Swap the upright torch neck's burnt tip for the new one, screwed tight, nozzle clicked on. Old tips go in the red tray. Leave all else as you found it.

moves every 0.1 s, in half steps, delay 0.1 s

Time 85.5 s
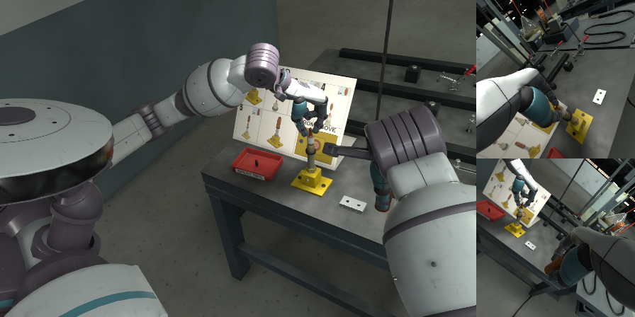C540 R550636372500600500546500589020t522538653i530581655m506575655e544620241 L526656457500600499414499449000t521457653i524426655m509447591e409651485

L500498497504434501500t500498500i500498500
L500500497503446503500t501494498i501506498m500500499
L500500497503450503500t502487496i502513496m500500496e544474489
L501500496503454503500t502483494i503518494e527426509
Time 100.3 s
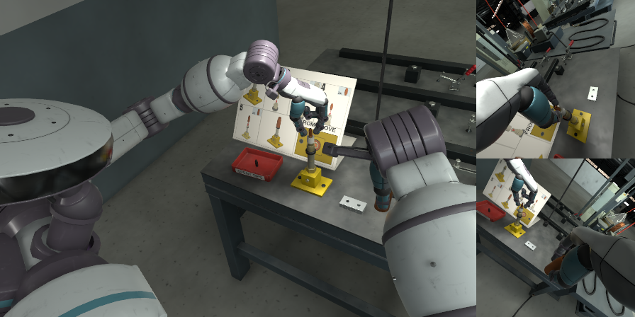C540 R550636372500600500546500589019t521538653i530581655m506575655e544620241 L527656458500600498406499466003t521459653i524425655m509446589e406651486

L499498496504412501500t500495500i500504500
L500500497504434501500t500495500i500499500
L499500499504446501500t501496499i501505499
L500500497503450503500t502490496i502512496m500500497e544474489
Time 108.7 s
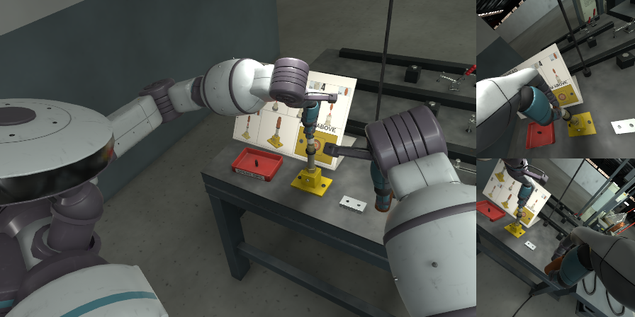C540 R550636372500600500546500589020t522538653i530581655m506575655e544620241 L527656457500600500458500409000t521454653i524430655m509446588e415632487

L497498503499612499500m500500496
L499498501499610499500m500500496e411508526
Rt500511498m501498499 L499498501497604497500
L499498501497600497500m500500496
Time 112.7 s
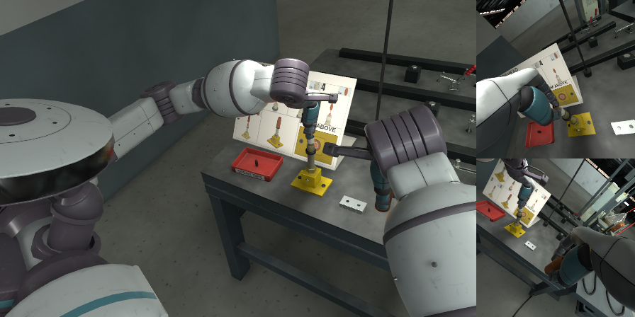C540 R550636372500600500546500589020t522537653i529580655m506575654e544620241 L527656457500600501462501408000t521453652i524429655m509446587e417632487

L499498501497604500500m500500496
L497498503499612499500t503484494m500500496e401506530
L497496503497610497500
L500496503497602497500m500500497
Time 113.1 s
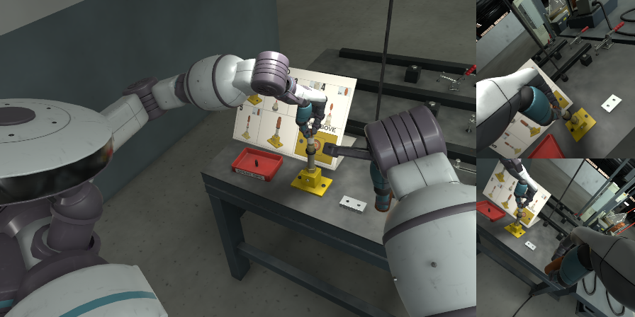C540 R550636372500600500546500589020t522537653i529580655m506575654e544620241 L526656457499600501412499452000t521453652i524429655m509446582e401632492

L500496503497596497500
L500496503497594497500m500499498
L501496501497594497500e506510497
L501496501496594499500
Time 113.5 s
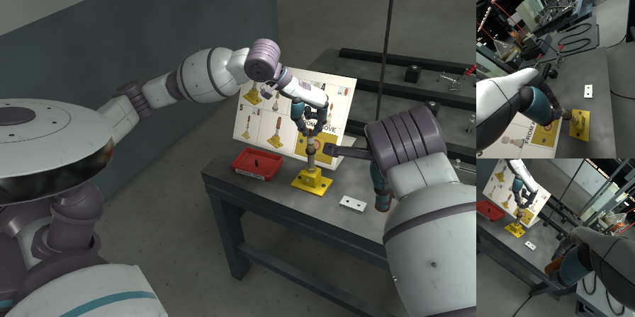C540 R550636372500600500546500589020t522537653i529580655m506575654e544620241 L527656457499600501401499517000t522454652i524429655m509445580e397635492

L501496501497596500500
L503496503497600500500
Rm500499499 L503496500499590499500t501491498i502510497
L503496500499564499500t500499500i500501500
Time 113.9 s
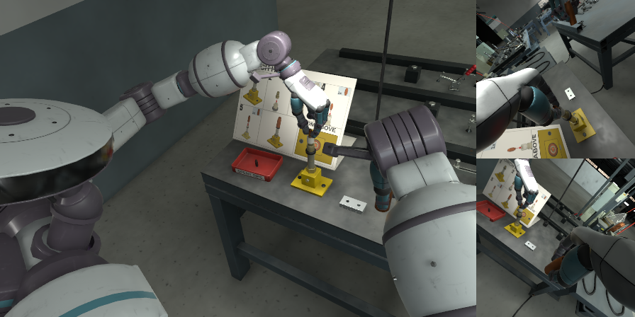C540 R550636372500600500546500589020t522537653i529580655m506575654e544620241 L527656457500600500432500574000t522454652i524429655m509445579e408637489

Lt499500500i500499500
L501498501500494503500t500500499
L499498501501462501500t500500499i500500499
L499500501500430500500t500501500i500499500
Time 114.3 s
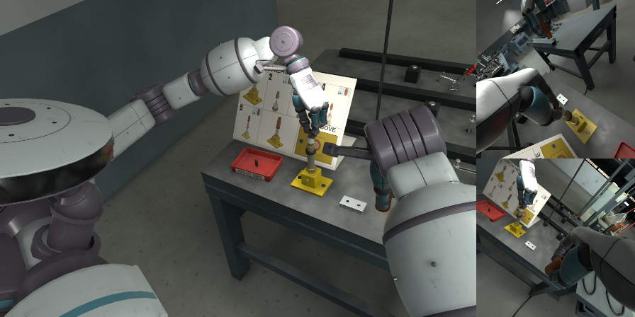C540 R550636372500600500546500589020t522537653i529581655m506575654e544620241 L527656458500600500443500582000t522456653i525428655m509445579e409637489

L496498501500410500500t499503500i499497500
L497498500499404499500t500503500i499497500
L497498497501406499500t500502500e459514508
L497502497501404499500m500500501e491554492
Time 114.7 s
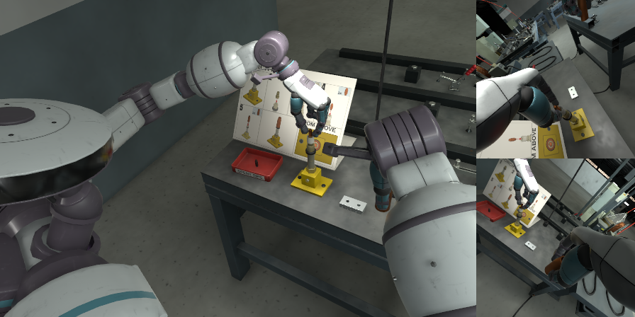C540 R550635372500600500546500589020t522537653i529581655m506575654e544620241 L527656458499600500407499536003t521459653i524425655m509445579e398637492

L500502497503398497500m500501506e528592471
L500502500501392499500t500499500i500501500m499501513e549586464
L499500499503388500500t500497500i501504500
L499500499504390501500m500499507
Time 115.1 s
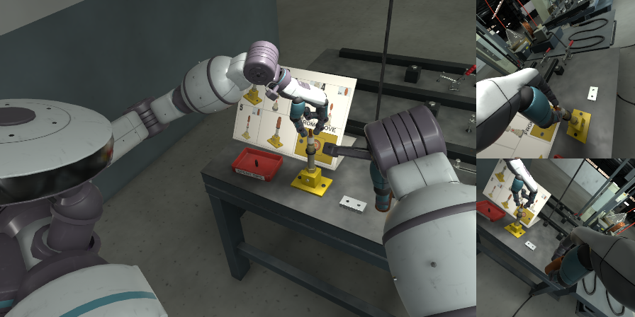C540 R550636372500600500546500589020t522537653i529581655m506575654e544620241 L526656458500600498406499466003t521459653i524425655m508447589e405652486

Rt502513496 L500498497504412501500t500497500i500504500
Rm500500501 L500500497504434501500t500497501i500499500
L499500499504446501500
L500500497503450503500t501497499i501505499m500500499e545476488
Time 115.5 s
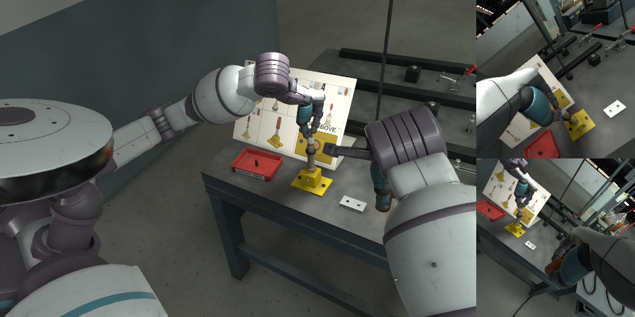C540 R550636372500600500546500589020t522538653i529581655m506575655e544620241 L526656457501600499439500421000t521456653i524426655m509446593e417652482

L501500496501454501500t501491496i502513496m500500496e528428508
L501498499501460501500t502485494i503519494e516398521
Rm500498499 L500498500501476501500t502485494i503518493m500500496e500404523
L499498499500504503500t502484495m500500496e482434522
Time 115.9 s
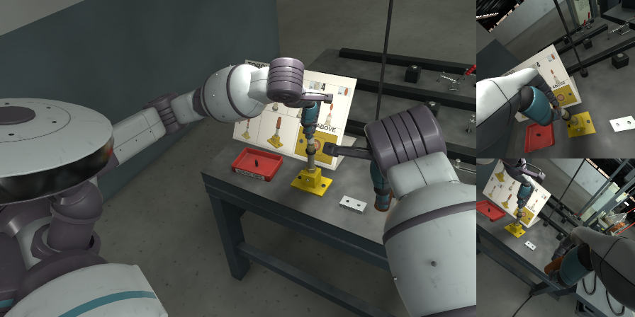C540 R550636372500600500546500589020t522538653i529581655m506575655e544621241 L526656457501600500466500406000t521454652i525429655m509445589e420637485

L499498501499540501500t503485495i502517494m500500496e458462523
L499498501499580501500m500500496
L499498501499604499500m500500496
L499498501497612497500e403508528
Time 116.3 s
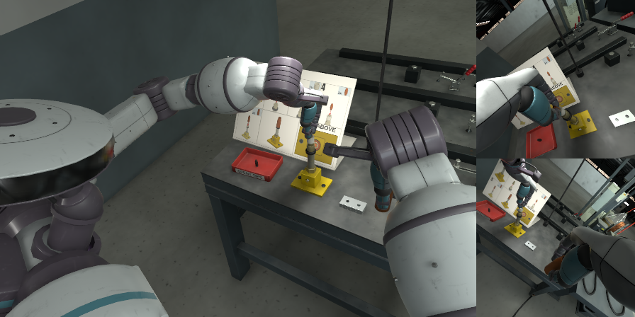C540 R550636371500600500546500589020t522538653i529581655m506575655e544621241 L527656457499600501436500423000t521454652i524430655m509445584e408632490

L499498501497608497500m500500496
L500498503497602497500
L500498503497598497500
L500498503497594497500m500499498e480508503
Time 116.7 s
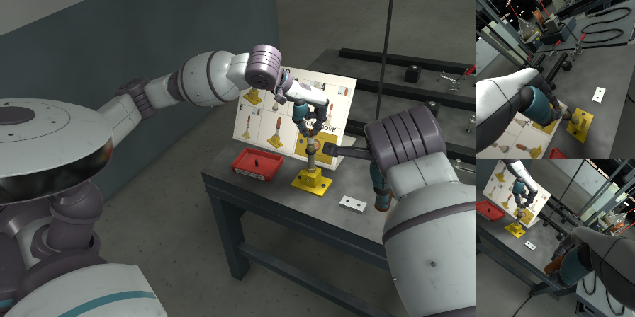C540 R550636372500600500546500589020t522538653i529581655m506575655e544620241 L527656457499600501401499485000t521454652i524430655m509445580e397634493

L500498503497594497500
L501498501497594500500
L501498501497596500500
L501498501497598500500
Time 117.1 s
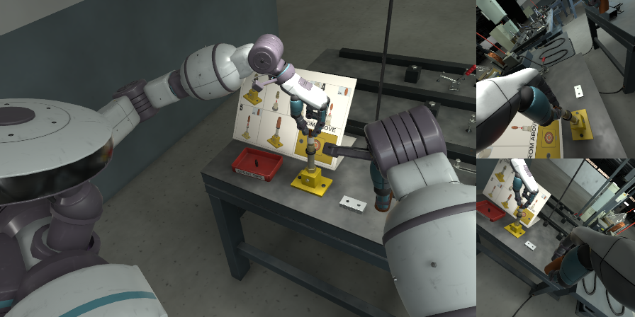C540 R550636372500600500546500589020t522538653i529581655m506575655e544620241 L527656457500600501412499547000t521454652i524430655m509444578e401636491

L501498501499588499500t501491497i501510497
L501498501500564500500t500499500i500501500
L501498501500538500500t500501500i500499500
hold
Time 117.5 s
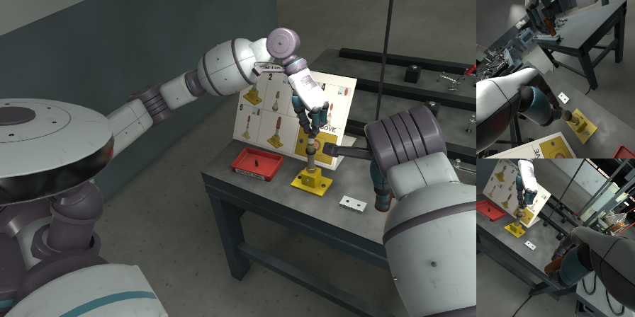C540 R550636372500600500546500589020t522538653i529581655m506575655e544620241 L527656457501600500447500585000t522455653i524428655m509444578e411637488

Lt500501499i500500499
Lt500501500i500500499
Lt500504500i500497500
Lt500503500
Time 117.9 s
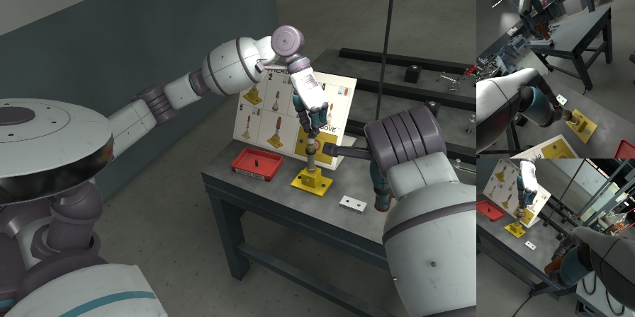C540 R550636372500600500546500589020t522538653i529581655m506575655e544620241 L527656458501600500451500587001t522457652i524427655m509444578e412637488

L500500500500488500500t500501500
L499500499499470501500t500501500m500501506
L497500500500440500500t500501501i500499500m500501505
L497498500500416500500m500501509
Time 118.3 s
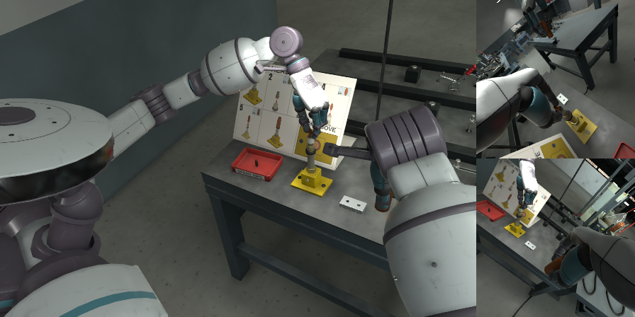C540 R550636372500600500546500589020t522538653i529581655m506575655e544620241 L527656457500600500440500580004t522459652i524424655m509445582e407638489

L496498501501404499500t500501501i499499500m500500506
L497498500501404499500t500501500m500499505e448500514
L499502499501406499500m500500503e475532500
L500502497500402497500m500500503e510574481
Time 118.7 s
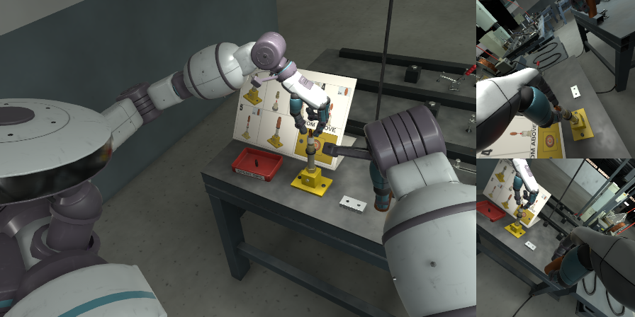C540 R550635372500600500546500589020t522538653i529581655m506575655e544620241 L526656458499600500404499527006t521461653i523423655m509445589e398639492

L500504497501396499500t500499500i500501500m500500503e542596465
L500502497501390499500t500495500i500504500
L500500497503386500500i501505500
L500496497504400501500t500495500i501505500
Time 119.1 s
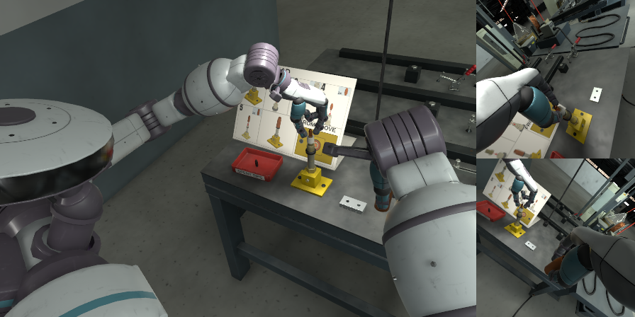C540 R550636372500600500546500589020t522538653i529581655m506575655e544621241 L526656457500600498410500457002t521458653i524426655m509445592e407651486

L500498494504424501500t500495500i501506500
L500500497503442503500t501496499i501505499
L499502499503450503500t502490496i502512495m500501497
L500502497503452503500t503484494i503518493m500501496e538454498
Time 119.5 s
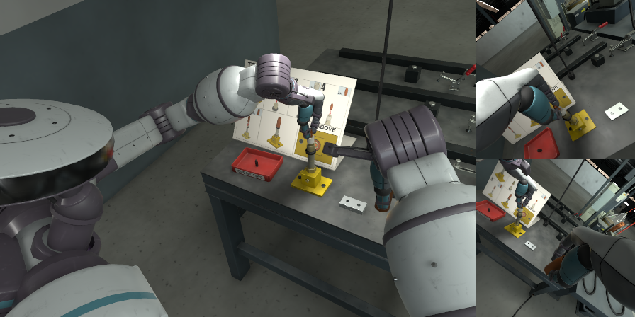C540 R550636372500600500546500589020t522538653i529581655m506575655e544620241 L526656457501600499443500418000t521455653i525428656m509445592e418652482

L501500496503456503500t503483494i503518493m500500496e521412515
L500498497501464501500m500500496e510392521
L499496499501490501500m500500496e490416521
L500498500499520501500m500500496e469450523
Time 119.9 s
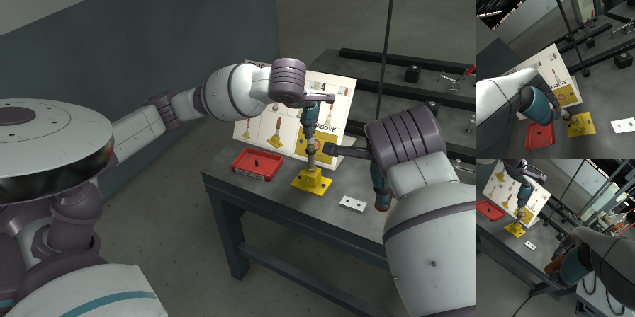C540 R550635372500600500546500589020t522538653i529581655m506575655e544620241 L526656457501600500467501406000t519453652i525430655m509446587e420635485

L499498501499560501500m500500496
L499498501497594500500e413496533
Rt501511497i500490497 L499498501499610499500t506485495m500500496
L499498501499612499500
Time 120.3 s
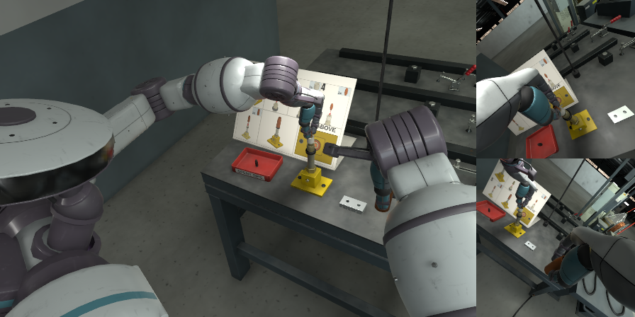C540 R550636372500600500546500589020t522538653i529581655m506575655e544620241 L526656457499600501429500430000t519453652i525430655m509446582e406632491

L499498501497606497500e428510517
L501498501497600497500m500499499
L501498501497594497500
L501498501496594499500
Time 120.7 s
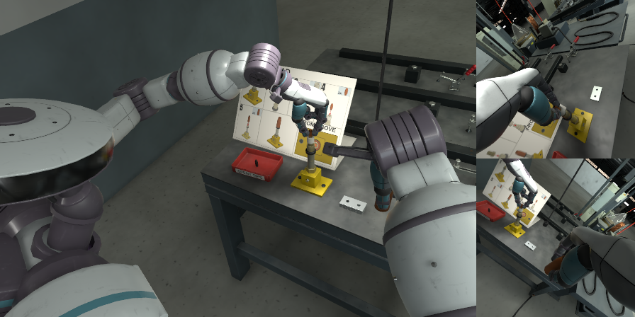C540 R550636372500600500546500589020t521538653i530581655m506575655e544620241 L527656457499600502400499493000t520454652i525430655m509445579e396634493

L501498501496594499500e515510495
L501498501497594500500t506484495
L500498500499596499500
L500498500497596500500t505487496i501513495
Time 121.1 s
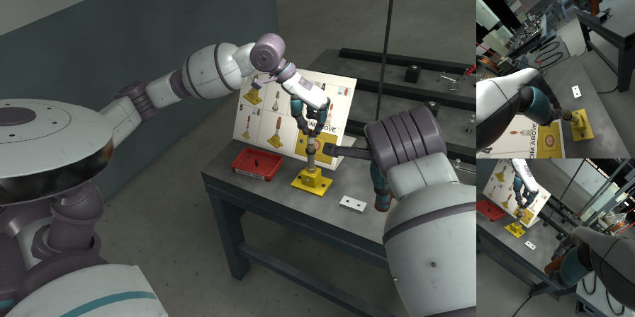C540 R550636372500600500546500589020t521538653i530581655m506575655e544621241 L527656458500600501416500554000t521454652i525430655m509445579e402636491

L501498499499578501500t501495498i500505498
L501498499499548501500t499500500i501500500
L500498500500508503500t499500500i501500500
L499498501500474503500t500500499i501499500
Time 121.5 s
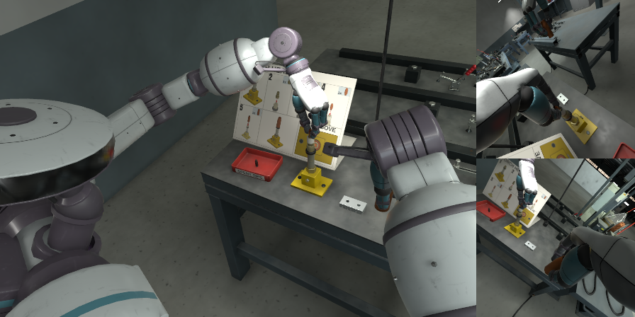C540 R550636372500600500546500589020t521538653i530581655m506575655e544621241 L527656457501600500448501586000t520455653i525428655m509445579e411638488

L499498501501440501500t500500499i500499500
L497500500500414500500t500502500i499498500
L497498500501404499500t500504500i499497499
L497500500500404497500t500503500
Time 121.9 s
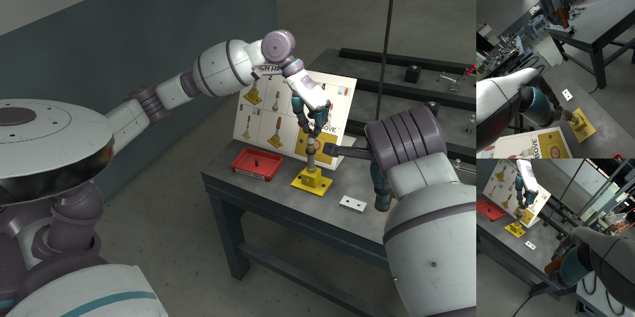C540 R550636372500600500546500589020t521538653i530581655m506575655e544621241 L527656458499600500417499555001t520457652i525426655m509445579e401637491

L499498499500406497500i500499500e469504506
L499500499500404497500m500501505
L499500499501404499500t501501501i499499501m500502509
L499500499503400500500t501502501m500502509
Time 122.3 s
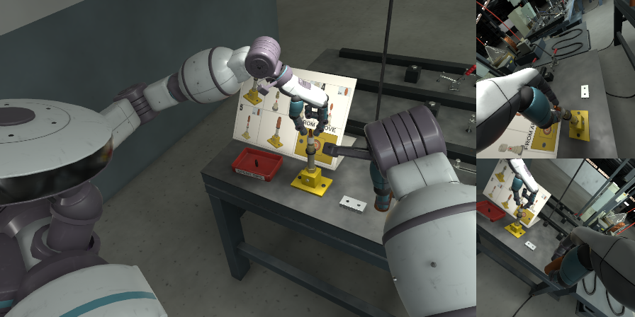C540 R550636372500600500546500589020t521538653i530581655m506575655e544620241 L526656458499600499400499493004t520459652i525424655m509446582e397637492

L499500496503394500500m500500507
L501500496503390500500t501498500i500504500m500499506e579490479
L501500496503390500500t500495500i500506500e590486473
L501498496504404501500t500495500i500507500e584462476
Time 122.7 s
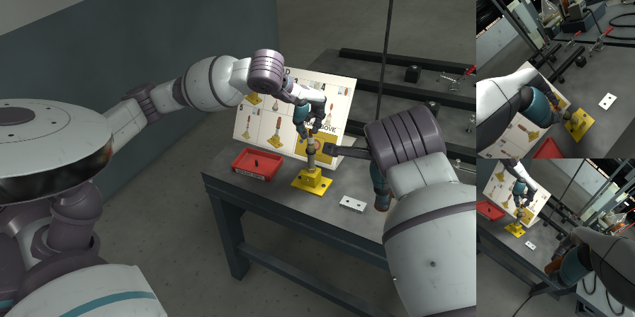C540 R550635372500600500546500589020t521538653i530581655m506575655e544620241 L526656457500600498429499429003t521459653i524425655m509446592e410636489

L501498496504424501500t500496500i501507499e566442483
L499498499504452501500t500496500i500502499e542444491
L499498499503476503500t501500500i501504499
Lt502494498i502511497m500500498
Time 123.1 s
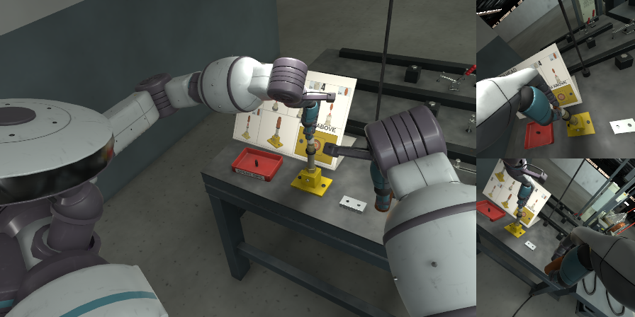C540 R550636372500600500546500589020t521538653i530581655m506575655e544621241 L526656457501600500468500405000t521455653i524427656m509446593e419627487

Lt502488495i503519494m500501496
Lt502482494i504522492
L500498497500504500500t502479492i504524490m500500496
L500498497500516500500t503474489i505529487m500500496e483478509
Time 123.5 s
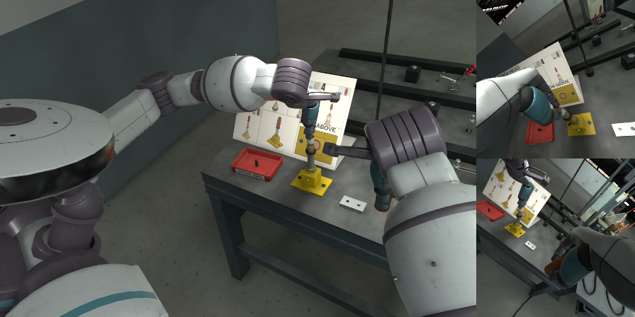C540 R550636372500600500546500589020t521538653i530581655m506575655e544621241 L526656457500600500470500405000t522454653i526430656m509447589e419627486

L499498499500532500500t504473489i505530486m500500496e464464518
L497498500499554499500m500500496
L497498500499570499500m500500496e427492527
L499498501499582499500e424514524
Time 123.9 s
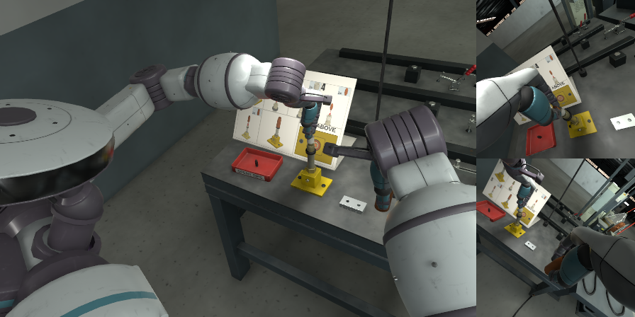C540 R550636371500600500546500589020t521538653i530581655m506575655e544621241 L527656457500600501446500416000t521454652i524430655m509446584e410623490

L499498501499588499500m500500497
L499498501497590497500
L499498501497590497500m500499498
L499498501497590500500
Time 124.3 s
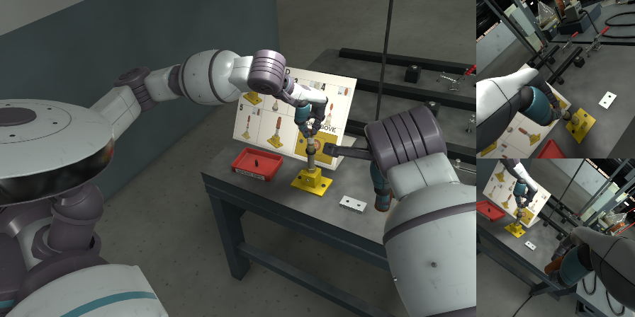C540 R550636372500600500546500589020t521538653i530581655m506575655e544621241 L527656457499600501408500461000t521454653i524431655m509446581e397626493

L499498501497588500500m500498498e473508505
L500498503496584499500
L499498501497580497500
L500498500499568499500
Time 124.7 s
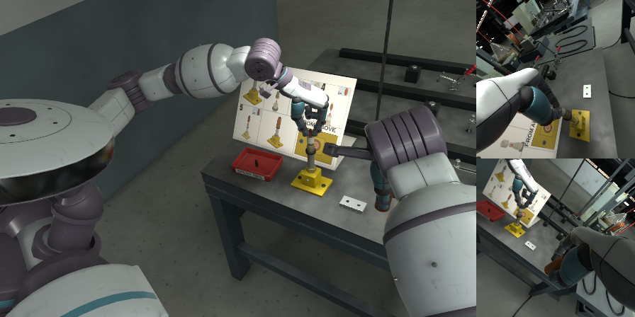C540 R550636372500600500546500589020t521538653i530581655m506575655e544621241 L527657458500600501402499518000t523454653i524431655m509444579e395629494

L500498500497556500500
L500498500497544500500e523504494
Rt503512497m500498499 L500498500499538501500
L499498499500530500500
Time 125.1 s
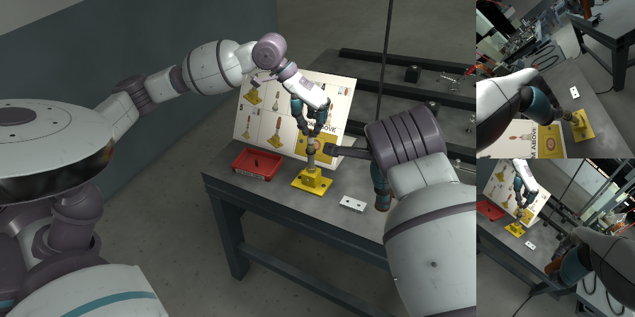C540 R550636372500600500546500589020t521538653i530581655m506575655e544620241 L527656458501600500415500553000t525454653i524430655m509444578e399630493

L499498499500524500500t498473489
hold
hold
L497498500499502501500
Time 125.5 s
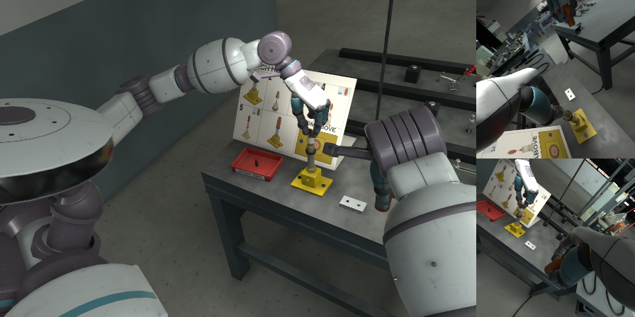C540 R550636372500600500546500589020t522538653i530581655m506575654e544620241 L527656458501600500423501563000t526454653i524430655m509444578e401631492

hold
hold
Lt496473489
L499498499501498501500t498486495i503516494
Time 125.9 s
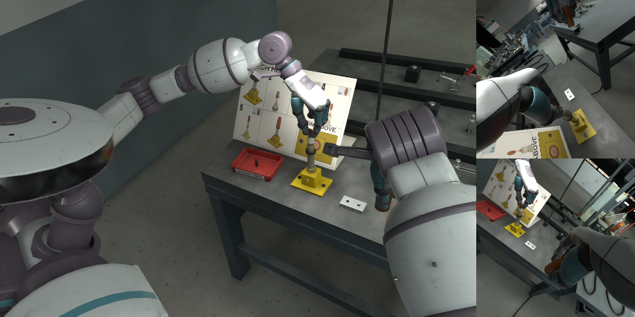C540 R550636372500600500546500589020t522538653i530581655m506575654e544620241 L527656458500600500423501564000t526454653i524430655m509444578e401631492

L499498499501494501500t501500500i500501500
L499498499500490500500t500501500i500499500
Rt501512497 L497498500500488500500
L497500500500484500500t500501500
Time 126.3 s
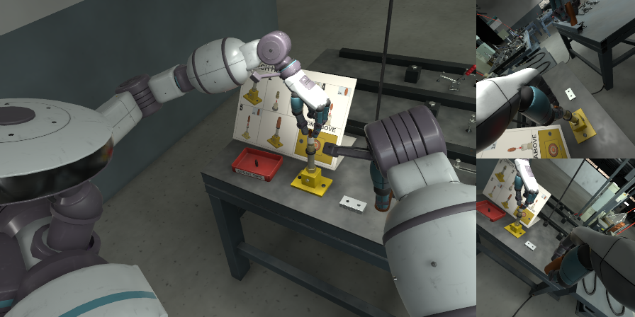C540 R550636372500600500546500589020t522538653i530581655m506575654e544620241 L527656458500600500419500559000t526456653i524427656m509444578e400631492

L500500500500482500500i500500499
L500494500500484500500t500504500i500496499m500500501
L499484501t498508500i499491499m500500502
R497500506 L496466501t497508500m500502508e500478503
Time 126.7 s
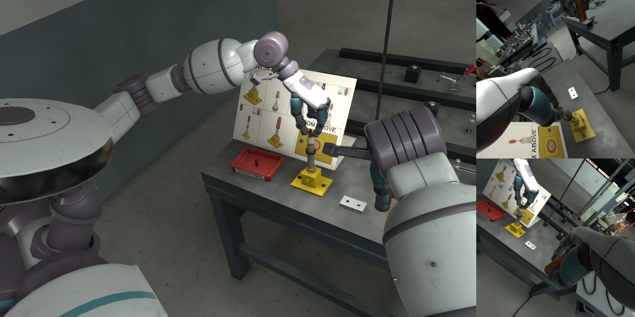C540 R550636372500600500546500589020t522538653i530581655m506575654e544620241 L527655458500600500414500551006t526460653i524423655m509444579e399630493

R496500516 L494446503t496504500i499496500m500501505e503470503
R491500536 L478440517500496500500m500501508e482470507
R484500557 L448458542500490500500m499500506e446482512
R477500581500498500500 L422484564500486500500i500501500m499500507e413492516
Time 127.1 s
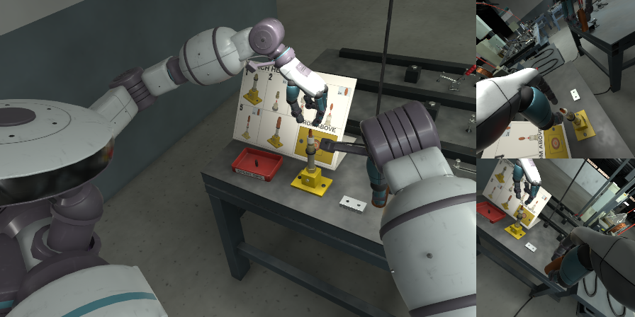C540 R548636378500600500546500589020t522538653i530581655m506575654e547621248 L522645461500600501413500548011t522464653i523419655m509446589e394625494

R472500601 L408498572500484500500m500500503e397498514
R468502611500498500500 L408504572500484500500m500500502e396500510
R468504614 L411504569499484501500e394496506
R469500612501498499500 L418504565499484501500
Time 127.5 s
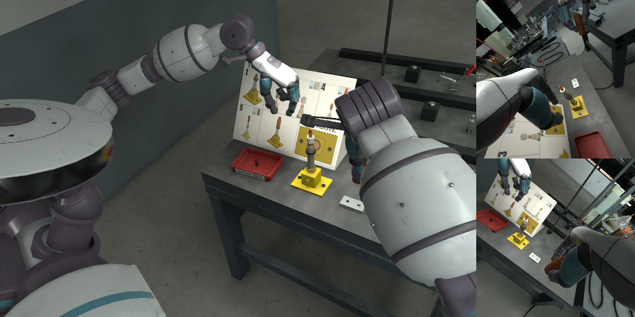C540 R542636399499600500545501589020t522538653i530581655m506575654e553621270 L504645475500600500408500538011t522464653i523419655m508446592e373624496

R468500614 L426502556500486500500
R468502614501498499500 L441502543500490500500
R468502614501498499500 L461500529500494500500
R469504612 L480502517
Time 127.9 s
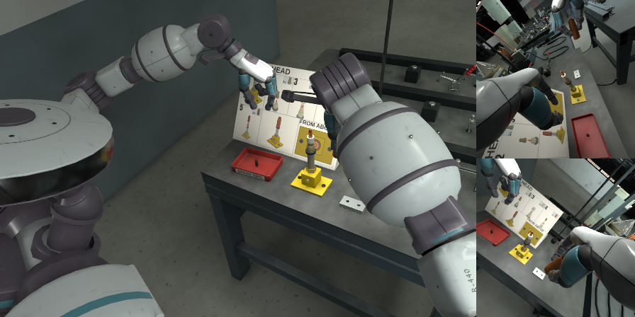C540 R536637421500600499544501590020t522538653i530581655m506575654e555621294 L492646484501600500405501531011t522464653i523419655m508446593e360624496

R472502612501498499500
R471502611
R469502612501498499500
R471508602
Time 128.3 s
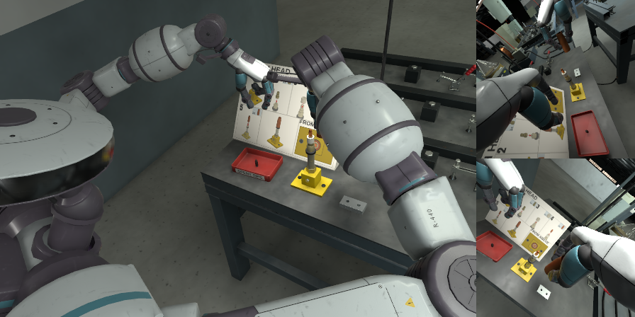C540 R530637444500600499543501590020t522538653i530581655m506575654e552620317 L491646485500600500405500531011t522464653i523419655m508446593e359624496

R476516585503498500500
R485526558503498500500
R495528528
R500522506
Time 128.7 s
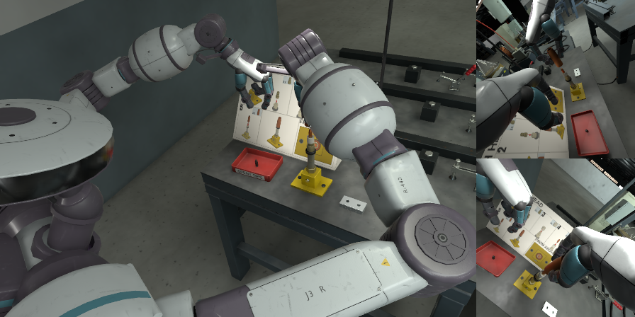C540 R526642457500600499542501591020t522538653i530581655m506575654e549621329 L491646485500600500405500531011t522464653i523419655m508446593e359624496

hold
hold
hold
hold
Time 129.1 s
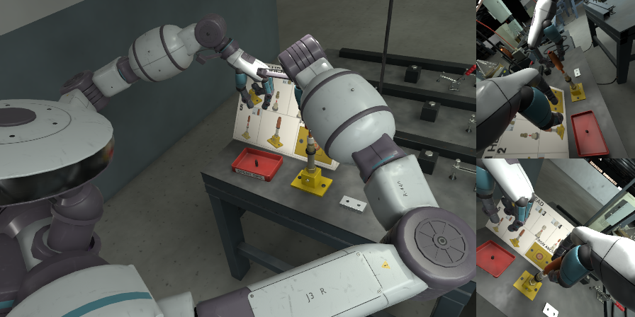C540 R526643457500600500542500591020t522538653i530581655m506575654e549622328 L491646485500600500405500531011t522464653i523419655m508446593e359624496

R500504500500500497500t501515496i500488497m500498499
R500510500499500496500t502525491i499481494m501494497
R499518501499500496500t503532487i499476492m501492496
R499524501499500496500t504532488
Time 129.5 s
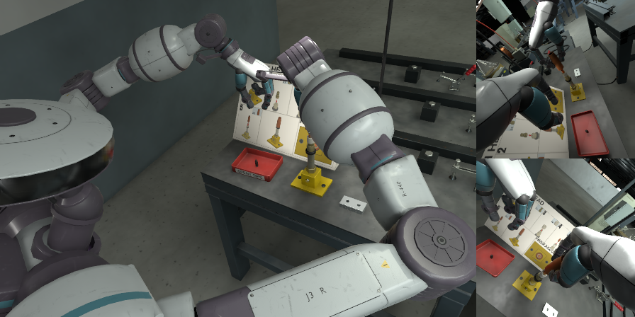C540 R527645457502600500542500591018t521540652i530581655m506574654e549622328 L491646485500600500405500531011t522464653i523419655m508446593e359624496

R499532501t504532488m500491497
R500538500
R500542500i499475491
R499544499
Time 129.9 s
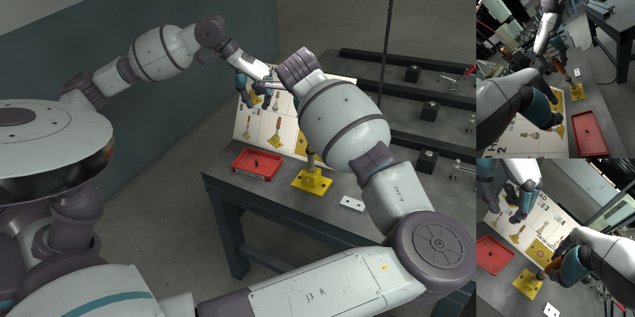C540 R526652457503600499542499591018t521540653i530581655m505574654e549626327 L491646485500600500405500531011t522464653i523419655m508446593e359624496

R499548499
R500548500
R500540500
R500530500
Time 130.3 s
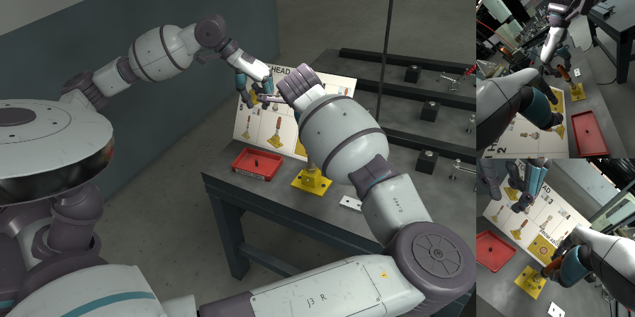C540 R526661457503600499542499591017t521540653i530581655m505574654e549630326 L491646485500600500405500531011t522464653i523419655m508446593e359624496

R500524500
R500524500
R500526500
R500528500
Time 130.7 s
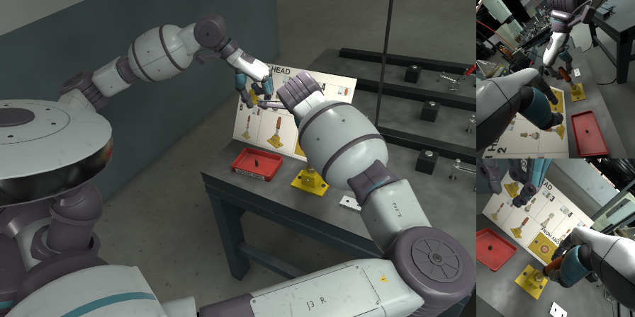C540 R526663457504600500542499591017t521540653i530581655m505574654e549632326 L491646485500600500405500531011t522464653i523419655m508446593e359624496

hold
Ri500476492m501491496 L501502501
R501514501
R501508501
R499502501
